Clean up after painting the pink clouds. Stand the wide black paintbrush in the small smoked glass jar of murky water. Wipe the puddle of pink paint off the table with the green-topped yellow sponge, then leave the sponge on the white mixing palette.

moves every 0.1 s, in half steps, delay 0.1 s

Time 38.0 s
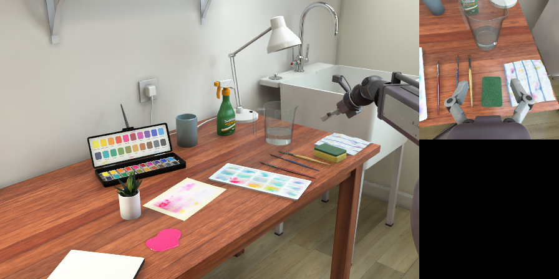C521 R598615603452565558575496566070e623583550

R500552500e499544504
R500558500e498546506
R499556502e497544505
R499552502e499544502
R500552500e500544500
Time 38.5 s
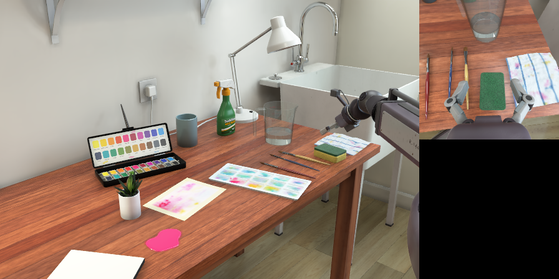C521 R598628604452567558575496566070e623594550

R500552500e500544500
R500548500e501544498
R500536500e502542497
hold
hold
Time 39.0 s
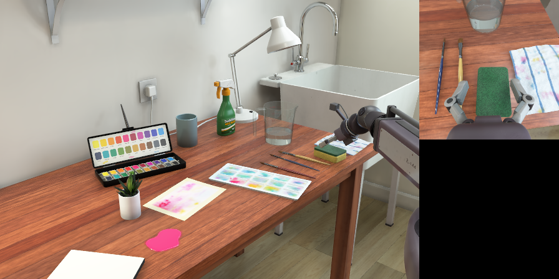C521 R598639604452565558575496566070e623607550

R498498499
hold
hold
R506504502494502501500
R510510502489504502500
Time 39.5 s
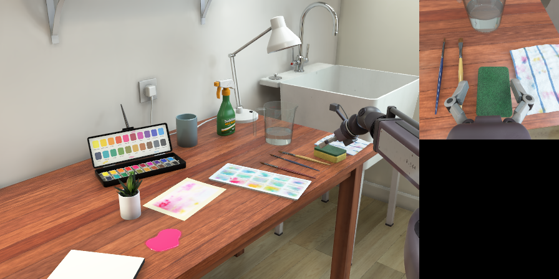C521 R598639603452565558575496566070e623607550

R511510505490506500500
R511512505492506497500
R508520503488504489500
R503526500483500486500
R500524500483500486500
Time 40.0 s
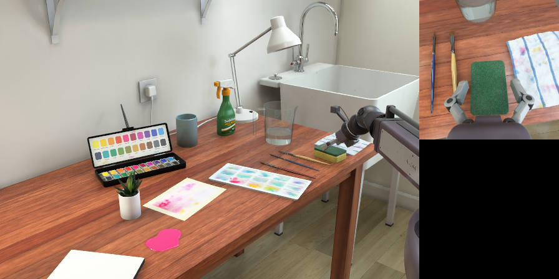C521 R601643604457573553578500563070e624607553

R501520498485500487500
R501516498490500490500
R501510498495500494500
R500504500497500498500
hold
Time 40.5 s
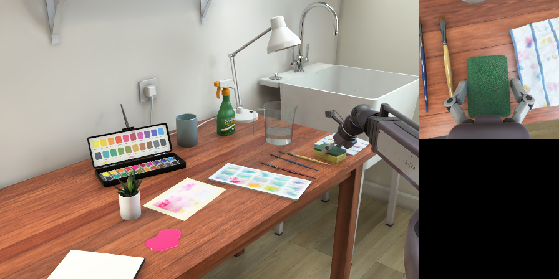C521 R601647604463582545577500563070e621607557

hold
hold
R500500500500500500482
hold
hold
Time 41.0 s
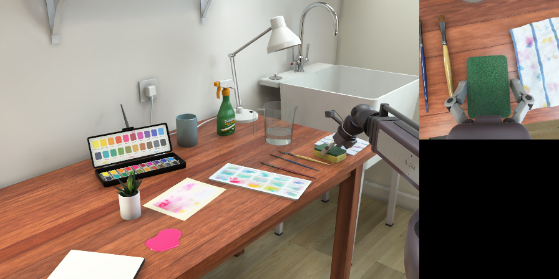C521 R601647604463582544577501563067e621607557

hold
R499500502500500500494
hold
R499500502500500500490
R499500502500500500490
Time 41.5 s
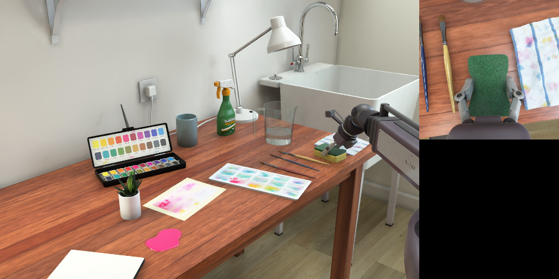C521 R601647604463582544577501563051e621607557

R499500502500500500504
hold
hold
R499500502500500500497
hold
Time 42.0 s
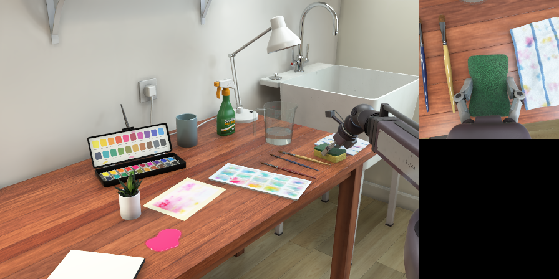C521 R601647604463582544578501563054e621607557

hold
hold
R499490502e497490500
R499474502e497472500
R500458500e498460499
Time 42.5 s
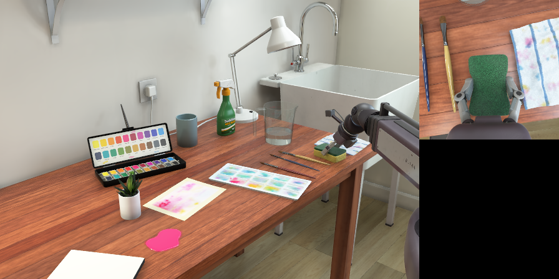C521 R601646604463582544578501563053e621607557

R500450500e500456497
R500454500e498454499
R500468500e497466500
R498486499e498484499
hold
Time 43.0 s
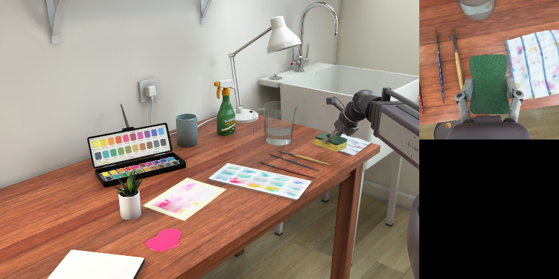C521 R601635604463582544578501563052e621596557

hold
hold
R497500500
R479500492500496500500
R455500484501492498500
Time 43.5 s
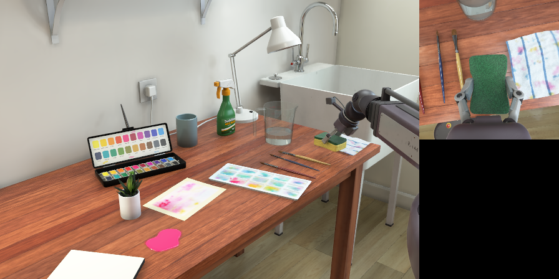C521 R600635604463582544577501563052e621596557

R427500471501488498500
R406500464498486499500
R397500462498484499500
R395500461500484500500
R397500460499484502500
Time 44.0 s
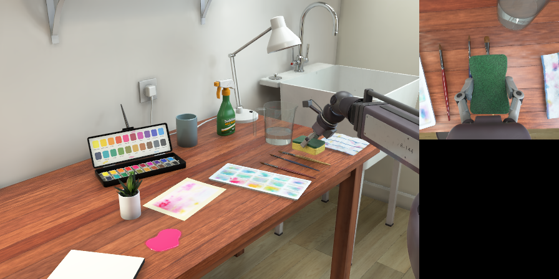C521 R578636596459582539569500572052e606595553

R398500458499484502500
R398500454499482502500
R401500450500482500500
R403500447500484500500
R404500445499484502500
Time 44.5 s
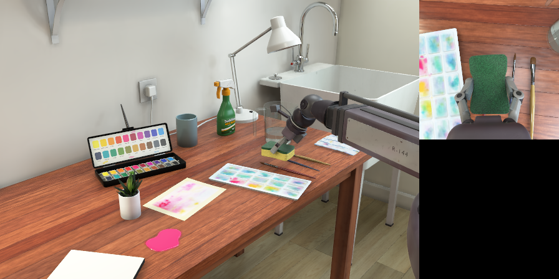C521 R550636585454583533557500582052e585595547

R406500439499484502500
R408500436500482500500
R412500431500482500500
R414500431499484502500
R418498426499484502500
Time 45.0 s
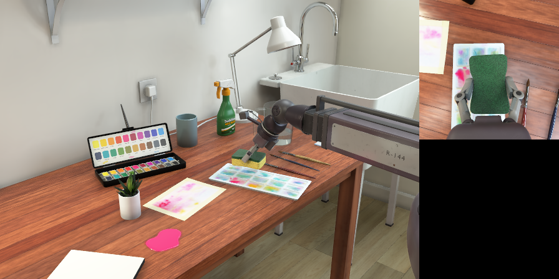C521 R525636568450583525544500590052e566595537

R420500422499484502500
R425500419499484502500
R429500416499484502500
R431500413502484501500
R434500410502484501500
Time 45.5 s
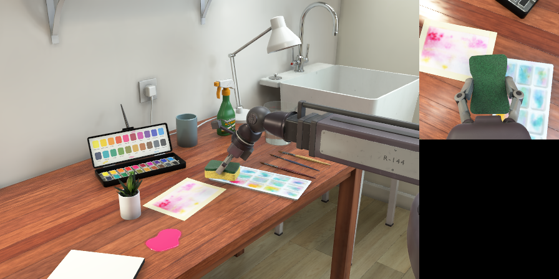C521 R504636547447583518531500595052e550595523

R439498406499484502500
R444498405499484502500
R448498403499482502500
R449498401500482500500
R453498399498484499500
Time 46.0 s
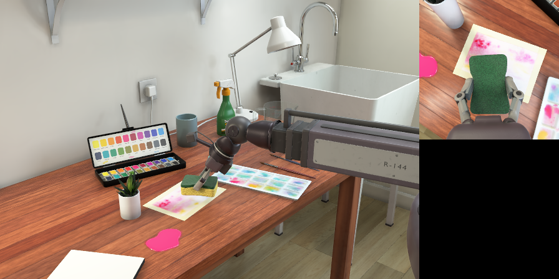C521 R487636522444582510516499599052e538596506

R457500397497484500500
R460500397499484502500
R463498396499484502500
R466498396499484502500
R466498398499484502500
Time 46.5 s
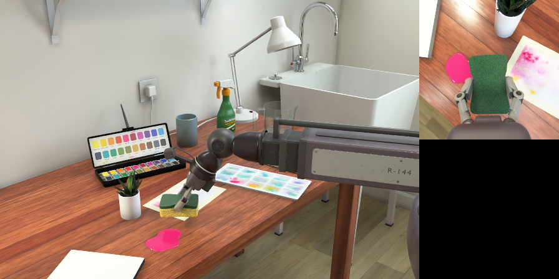C521 R476636494443582502502499600052e528595487

R471500409499486502500
R475500427500490500500
R482500449500492500500
R488500468
R496500485497498500500
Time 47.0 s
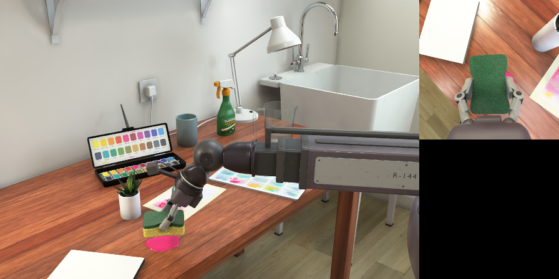C521 R468635475443582497492499600052e521595472

hold
hold
R500500500
R500510500e500510500
R500526500e500526500
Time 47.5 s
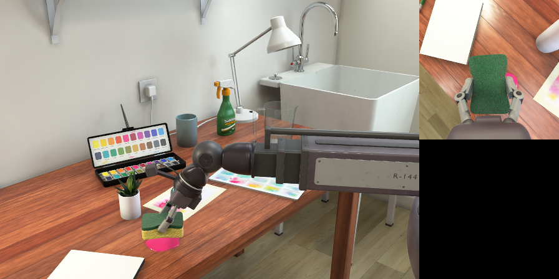C521 R468636473443582495492500600052e521596471

R500542500e499538502
R500546500e500544500
R500542500e500542500
R500528500e500528500
hold
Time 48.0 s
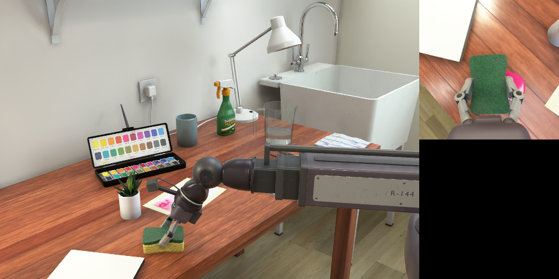C521 R468646473443582495492500600053e521605471

hold
hold
hold
hold
hold
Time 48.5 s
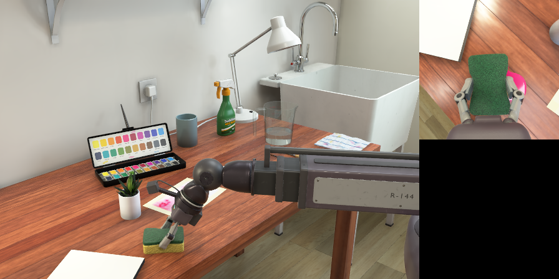C521 R468646473443582495492500600053e521606471

R499500504
R500498507500498503500
R499488509500500514500
R497476515498500523500
R497472532497500525500
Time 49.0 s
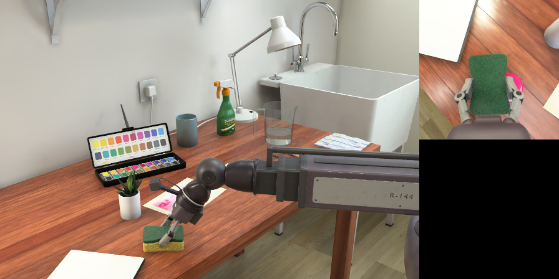C521 R468645475438578495492500600052e522607472

R499474550498500520500
R500494556499500504500
R500514549501500488500
R498526530502500477500
R501528513504500473500
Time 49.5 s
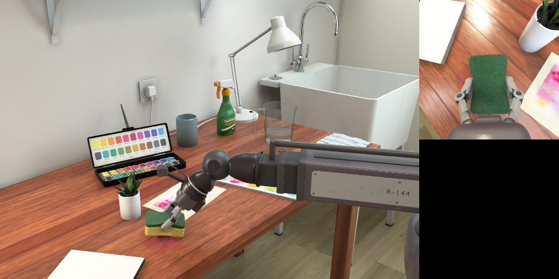C521 R468643487434575494491500600052e525607482

R499518504504500481500
R496508502
R492502504
R488500504
R487500494
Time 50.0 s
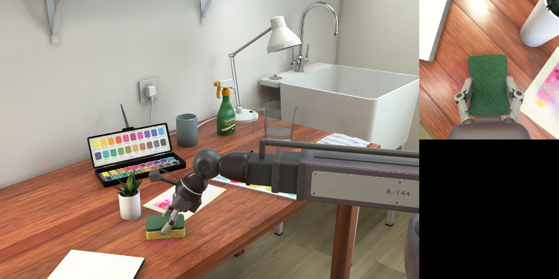C521 R467647489443582495491500600053e520607484

R488500479
R492500463
R497500449
R504498445
R509498445
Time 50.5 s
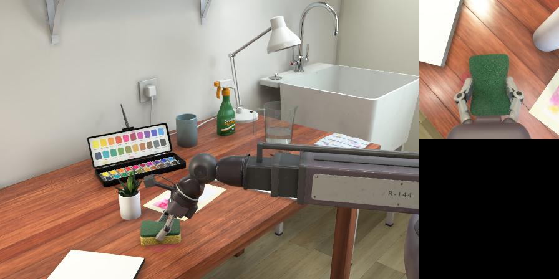C521 R465647480443582496491499600053e518607478

R514500456
R515500471
R512500496
R510500517
R506500536
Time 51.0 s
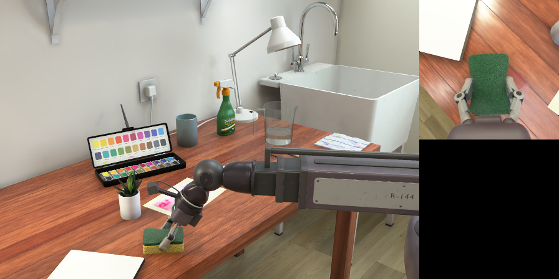C521 R469647473443582496491499600053e521607471

R502500550
R494500557
R488500555
R486500541
R484500526
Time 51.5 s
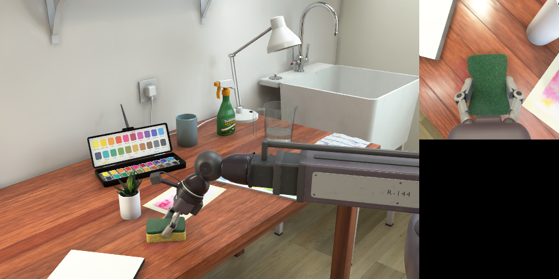C521 R468647486443582495491500600053e521607481

R485500504
R487500484
R492500463
R498500447
R506500443
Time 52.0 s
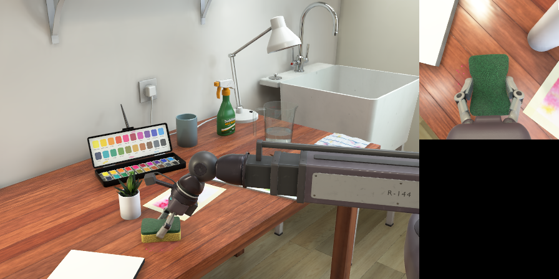C521 R465647483443582495491499600053e518607480

R511500446
R514500459
R514500473
R509500487
hold
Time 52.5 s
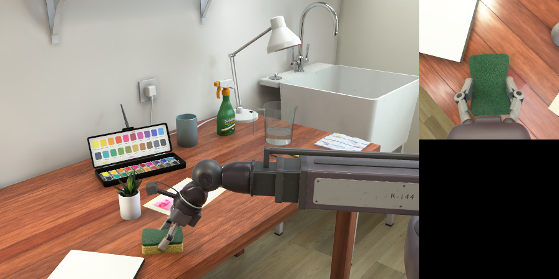C521 R468647472443582496491499600053e520607470

hold
hold
R500494500
R500482500e500482500
R500464500e500468500
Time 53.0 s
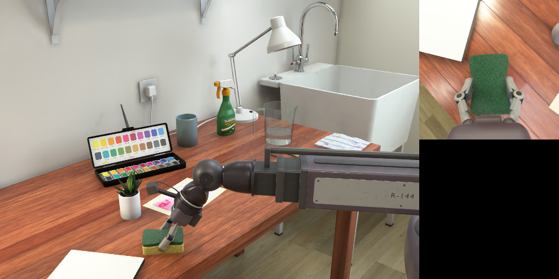C521 R468646472443582495491499600053e521606470

R500454500e500456500
R500452500e500454500
R498464499e500464500
R497480500e500482500
R499496502
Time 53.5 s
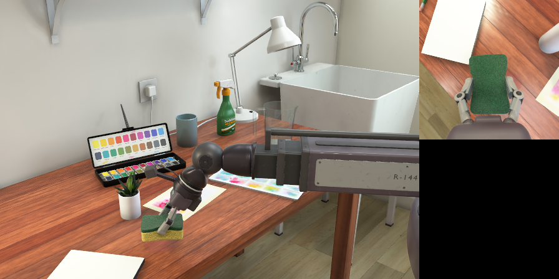C521 R468635472443582495491500600052e521596470

hold
hold
hold
R507500522499504502500
R514500546499510502500
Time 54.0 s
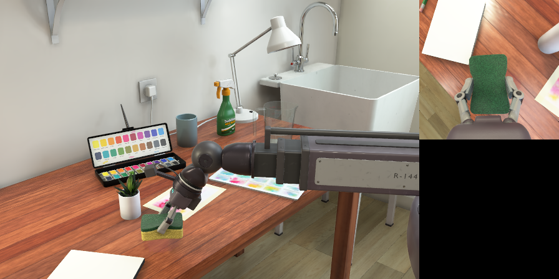C521 R468635472443582495491500600052e521595470

R523500572500514500500
R529500591500518500500
R535500600500520500500
R538500600500520500500
R541500599501520498500
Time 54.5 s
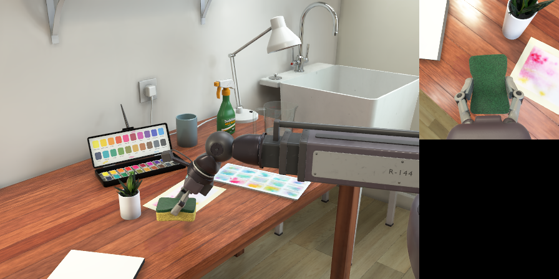C521 R476635494442582503506500600052e527595483

R543500599503522500500
R546498595502522501500
R550498593500520500500
R552500593501520498500
R555500592501522498500
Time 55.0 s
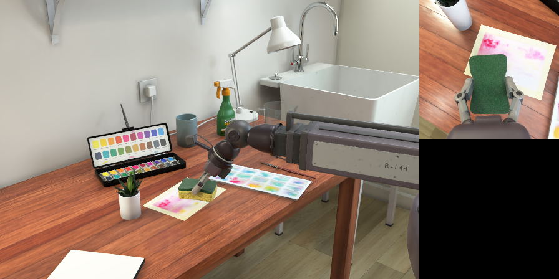C521 R490635520444582514525501597052e538595499

R556500590500522500500
R560500588500522500500
R564500586503522500500
R565500585503522500500
R567500583500522500500
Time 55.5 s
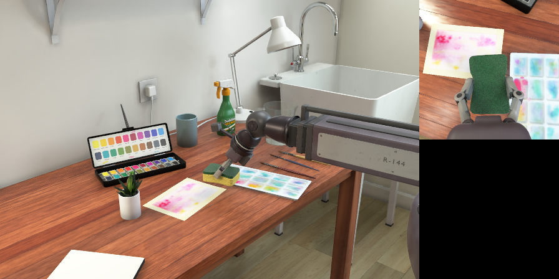C521 R507635543448582525544500590052e550595514

R567500578500522500500
R562500568501518498500
R551500553501514498500
R535500537500512500500
R523500523
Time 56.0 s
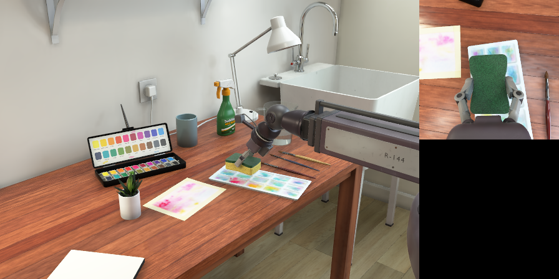C521 R523635561453582533557501582052e562595525

R512500511501504498500
hold
hold
hold
R499502502
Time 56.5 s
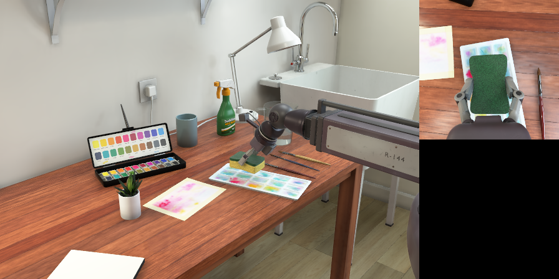C521 R525635562454582534560500580052e564595527

R499510502e500512500
R500526500e500526500
R500538500e501538498
R500540500e501542498
R500530500e501532498
